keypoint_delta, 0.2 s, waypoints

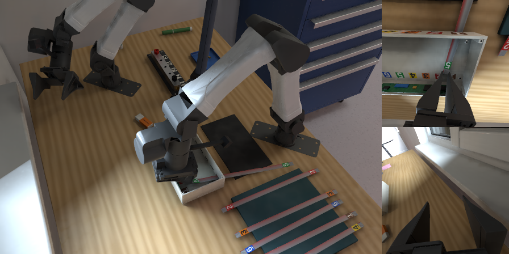R -392 651 679, -2 43 -90, -100 0 2, 75. L -2 746 467, -11 99 -4, 26 0 -97, 12. Camera 773, 0 76 65, 100 0 0

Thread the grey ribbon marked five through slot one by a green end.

R500500500 L499500500504501493500501508
